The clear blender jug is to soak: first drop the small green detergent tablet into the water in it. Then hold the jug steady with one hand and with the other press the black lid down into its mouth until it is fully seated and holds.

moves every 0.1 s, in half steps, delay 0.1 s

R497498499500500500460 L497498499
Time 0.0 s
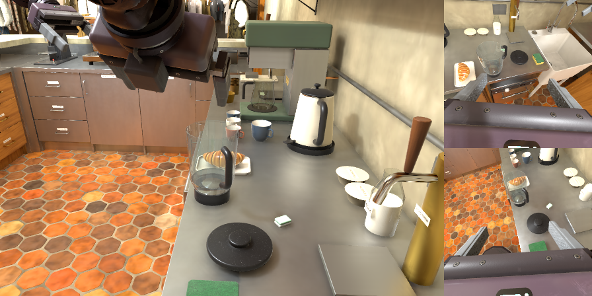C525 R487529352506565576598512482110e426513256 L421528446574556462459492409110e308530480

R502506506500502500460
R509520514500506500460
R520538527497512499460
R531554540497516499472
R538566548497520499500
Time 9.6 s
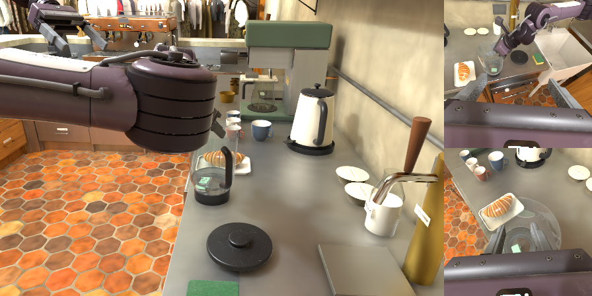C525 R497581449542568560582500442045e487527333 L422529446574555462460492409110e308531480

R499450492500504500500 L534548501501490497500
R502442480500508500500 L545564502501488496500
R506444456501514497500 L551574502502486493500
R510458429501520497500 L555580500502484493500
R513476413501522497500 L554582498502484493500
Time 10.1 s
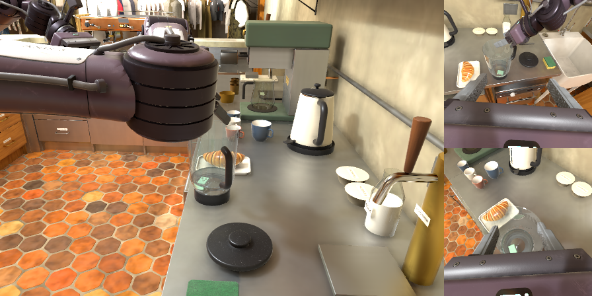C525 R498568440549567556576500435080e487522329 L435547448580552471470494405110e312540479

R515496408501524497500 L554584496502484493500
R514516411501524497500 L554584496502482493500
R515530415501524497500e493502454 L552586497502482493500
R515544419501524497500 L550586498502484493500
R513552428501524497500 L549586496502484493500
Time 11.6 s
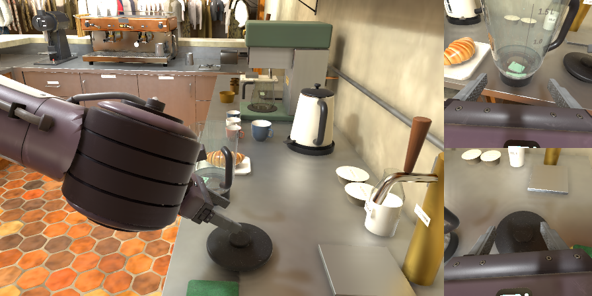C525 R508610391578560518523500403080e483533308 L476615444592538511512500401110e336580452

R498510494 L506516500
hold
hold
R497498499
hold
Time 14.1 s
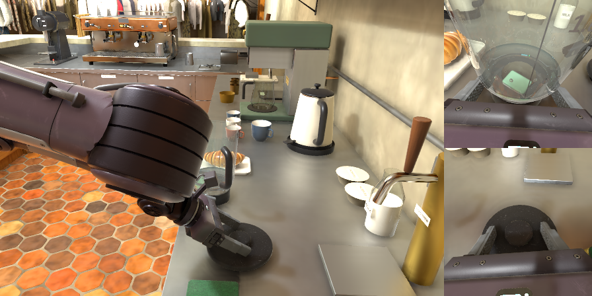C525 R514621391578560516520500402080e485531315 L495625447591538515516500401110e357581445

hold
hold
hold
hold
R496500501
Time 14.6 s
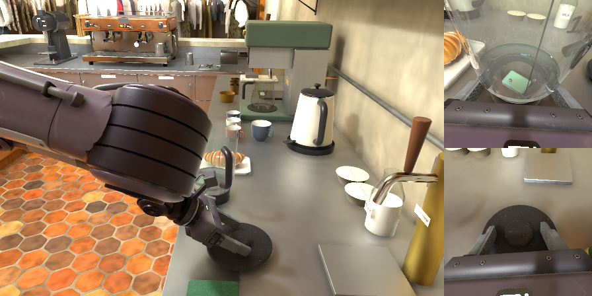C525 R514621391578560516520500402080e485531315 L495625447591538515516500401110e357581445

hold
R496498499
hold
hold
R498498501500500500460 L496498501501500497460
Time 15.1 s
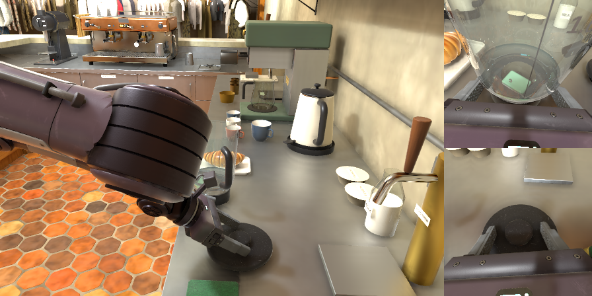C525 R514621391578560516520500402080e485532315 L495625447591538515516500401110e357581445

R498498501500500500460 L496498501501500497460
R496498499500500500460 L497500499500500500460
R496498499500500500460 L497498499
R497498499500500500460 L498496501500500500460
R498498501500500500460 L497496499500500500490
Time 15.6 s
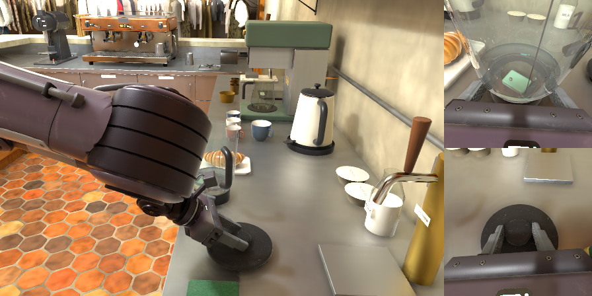C525 R514621391578560516520500402049e485532315 L495625447591538515516500401100e357581445

R498498501500500500490 L497496499500500500490
R498498501500500500490 L498496501500500500490
R497488499500500500490
R497472499500498500500
R498450501500494500500
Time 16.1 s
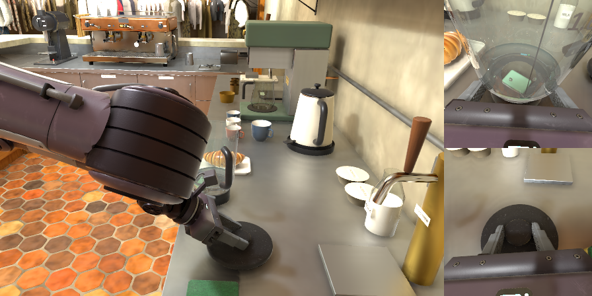C525 R514619391578560517521500402049e484531313 L495625447591538515516500401100e357581445

R499426504500488500500e498466469
R502408506500484500500
R505402509500482500500
R508400512499480498500
R510398516499480498500
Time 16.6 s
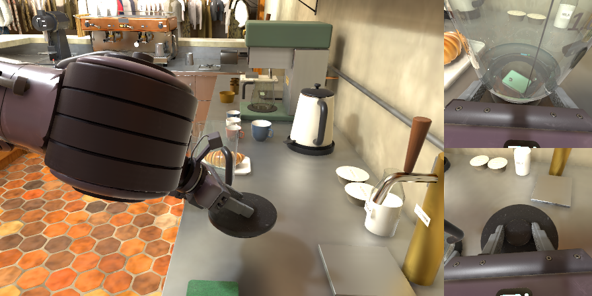C525 R515595393574561528536500407049e482521301 L495625447591538515516500401100e357581445

R508400525500480500500
R507402533500480500500e497474491
R503408546500480500500e503472508 Le502500493
R497416558500480500500e510474528
R485430573500480500500e518478547
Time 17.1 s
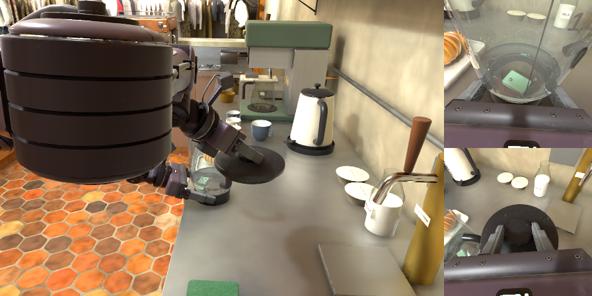C525 R517570404567561542553500416049e481514299 L495625447591538515516500401100e357581444

R474444585502480499500e522482558
R463462591501480497500e521486567
R458476593499480498500e516486573
R451488593500480500500e516488577
R447500592502480499500
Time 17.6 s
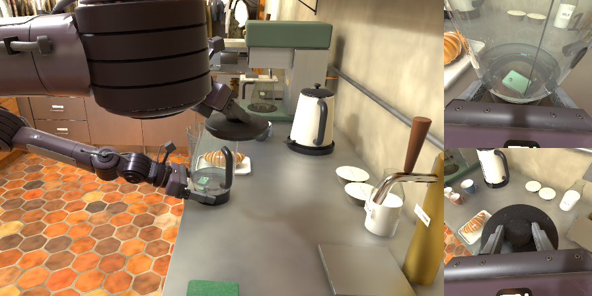C525 R508561429558561554569500427049e486510318 L495625447591538515516500401100e357581444

R445508586502480499500
R448516577500480500500
R457520561500484500500
R471522538502490499500
R482516517502494499500
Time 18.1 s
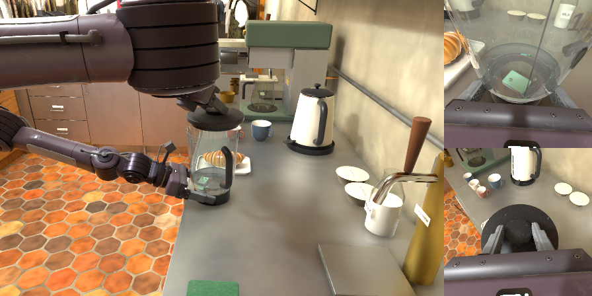C525 R497566448549560563579500439049e487512332 L495625447591538515516500401100e357581444

hold
R496500499
hold
hold
hold
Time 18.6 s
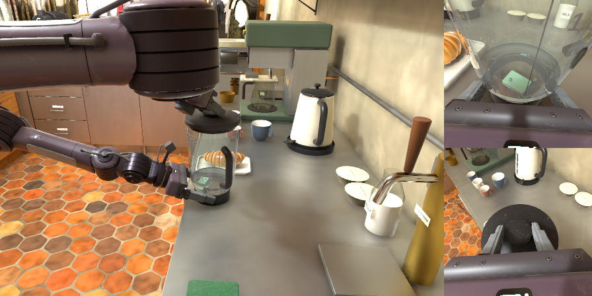C525 R496567448548560564580500440049e487513332 L495625447591538515516500401100e357581444

hold
hold
hold
R497508499
R497518499
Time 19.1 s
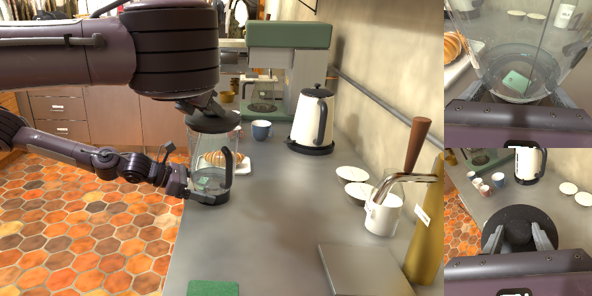C525 R496568448548560564580500440049e487513332 L495625447591538515516500401100e357581444

R497522499
R496518501
R496514499
R496508499
R496506499
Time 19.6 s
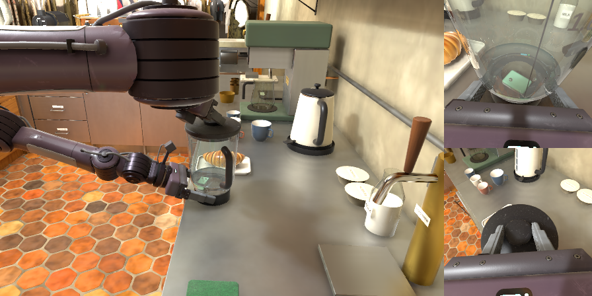C525 R496573448548560564580500440049e487515332 L495625447591538515516500401100e357581444

R496506499
R496514499
R496522499
R497530499
R497536499
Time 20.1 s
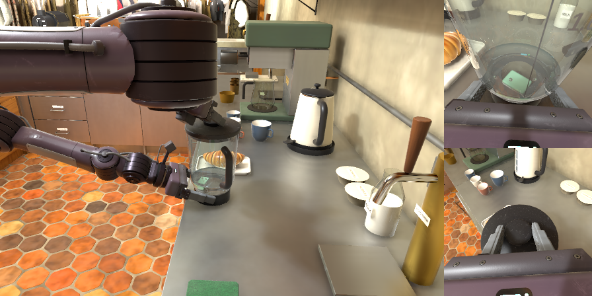C525 R496573448549558565580500439049e487516332 L495625447591538515516500401100e357581444

R497538499
hold
hold
R499500503500500500500
hold
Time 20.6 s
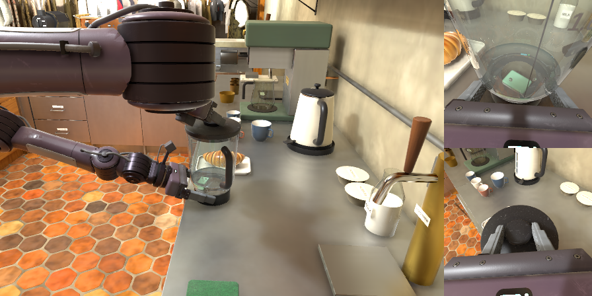C525 R497573448550557565580500440049e487516332 L495625447591538515516500401100e357581444

hold
L496496499
hold
hold
hold
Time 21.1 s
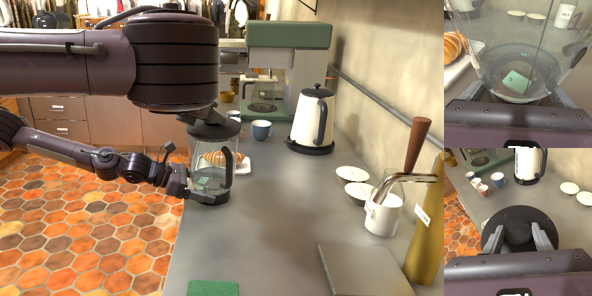C525 R497573449550557565580500439049e487516332 L495625447591538515516500401100e357581444

R496498499
hold
hold
hold
R496498499500500500521
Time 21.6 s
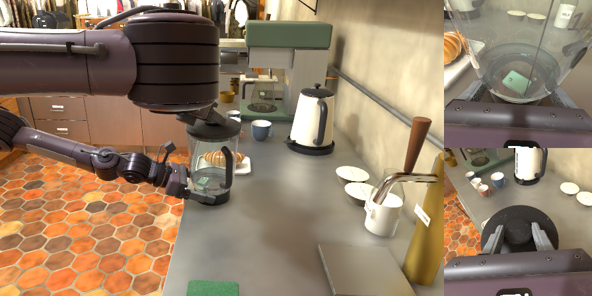C525 R497573449550557565580500439049e487516332 L495625447591538515516500401100e357581444

hold
hold
hold
hold
hold
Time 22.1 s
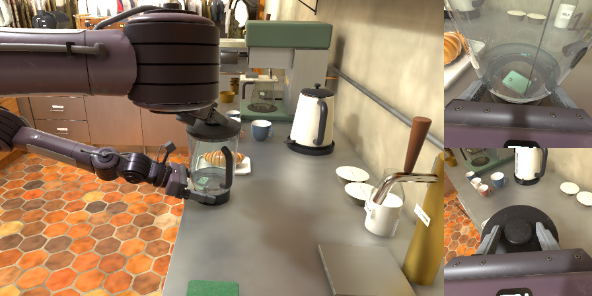C525 R497573449550557565580500439070e487516332 L495625447591538515516500401100e357581444

R496498499498500501500
R495502498493500504500
R495496498494500506500
R494470496495498504500
R490440491497500503500
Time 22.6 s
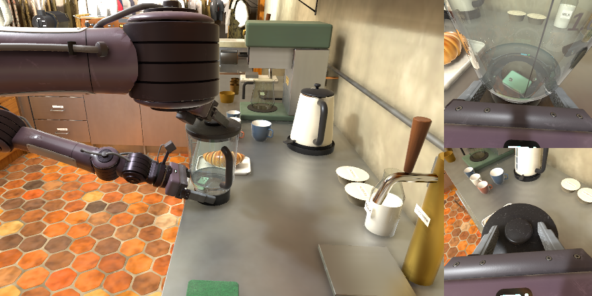C525 R497571448547562563580500440070e487515332 L495625447591538515516500401100e357581444

R476432472497500503500
R460440452
R450448439
R445456432
R448462433e495478468
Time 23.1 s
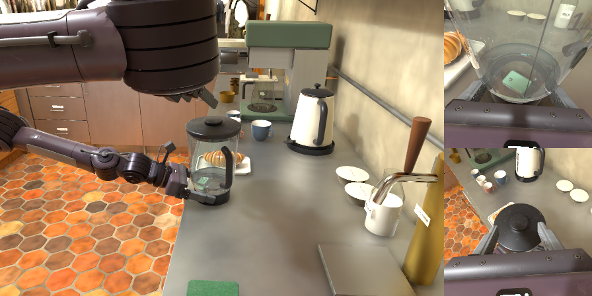C525 R487556435546563563580501440070e487508325 L495625447591538515516500401100e357581444

R453466442e494474477
R464474457
R474484473
R485492488
hold
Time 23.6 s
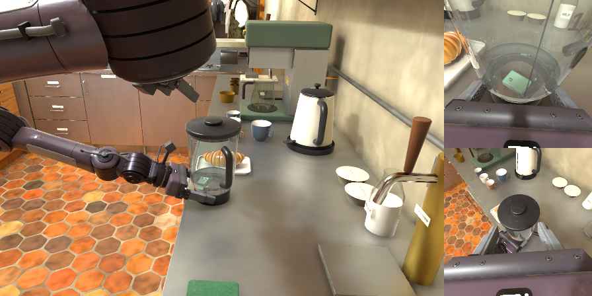C525 R479550425546563562580501440070e486504320 L495625447591538515516500401100e357581444

hold
R496498499
hold
R493496498
hold
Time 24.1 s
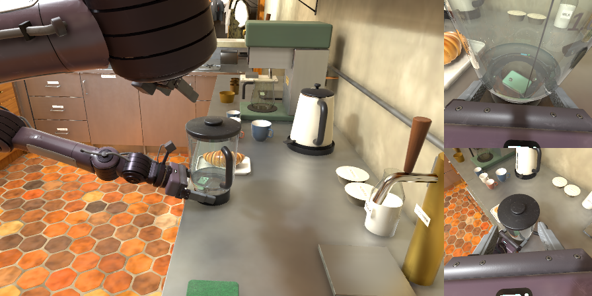C525 R479550425546563562580500440070e486504320 L495625447591538515516500401100e357581444

R494498500
hold
hold
L497496499499500498510
hold
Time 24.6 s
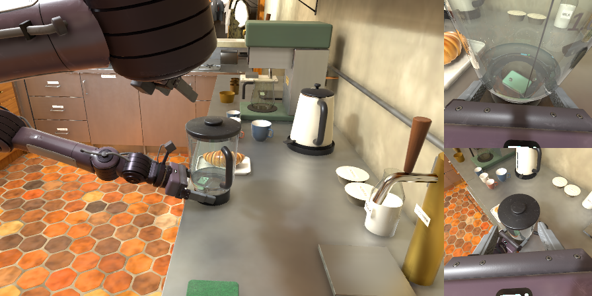C525 R479550425546563562580500440070e486504320 L495625447591538515516500401100e357581444

hold
hold
L494500502
L487496500
L476490498
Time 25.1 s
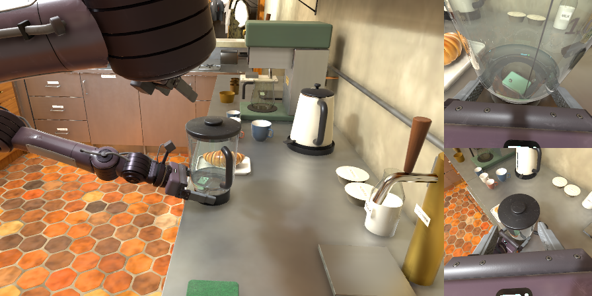C525 R479550425546563562580500440070e486504320 L494624447591538515516500401110e356582444

L458484493
L440478491
L430472488
L424468488
L425468490
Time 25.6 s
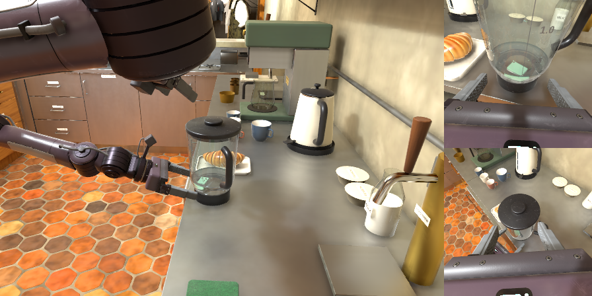C525 R478550425546563562580500440070e486504320 L479618445591538515516500401110e340582449

L429470490
L442474490
L459482493
L478490497
L491496499
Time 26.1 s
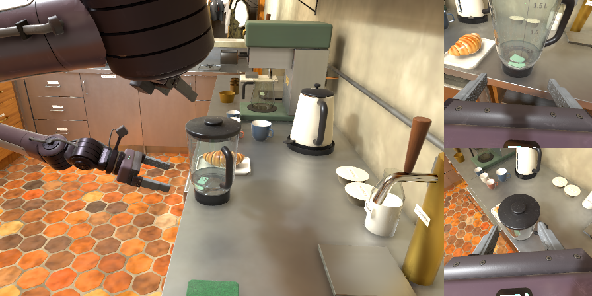C525 R478550425546563562580500440070e486504320 L465612443591538515516500401110e327580452

hold
hold
hold
hold
hold
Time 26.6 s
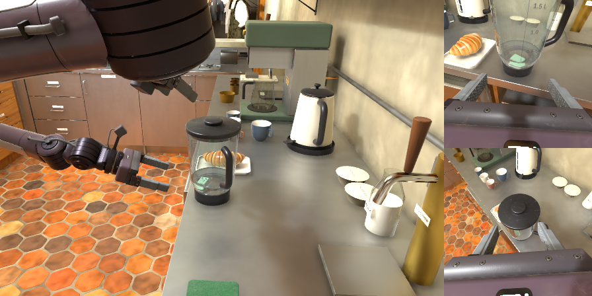C525 R478550425546563562580500440070e486504320 L465612443591538515516500401110e327580452

L497500499
hold
hold
hold
hold
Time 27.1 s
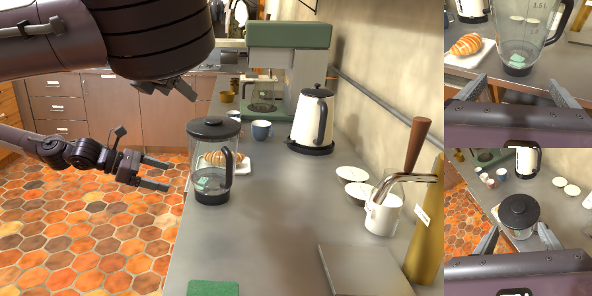C525 R478550425546563562580500440070e486504320 L465613443591538515516500401110e327580452

hold
hold
hold
hold
hold
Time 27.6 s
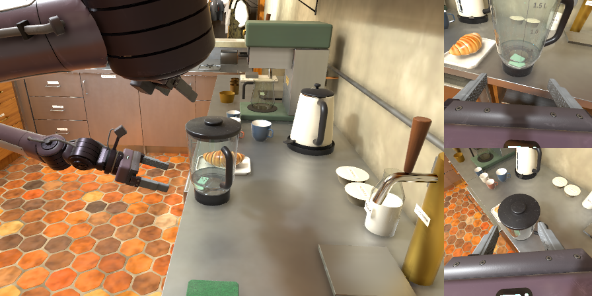C525 R478550425546563562580500440070e486504320 L465613442591538515516500401110e327580452

hold
hold
hold
hold
hold
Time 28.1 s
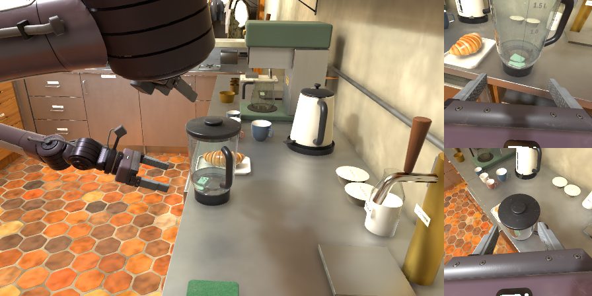C525 R478550425546563562580500440070e486504320 L465613442591538515516500401110e327580452

hold
hold
hold
hold
hold
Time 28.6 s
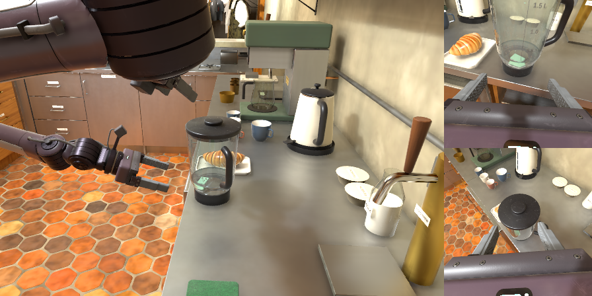C525 R478550425546563562580500440070e486504320 L465613443591538515516500401110e327580452

done
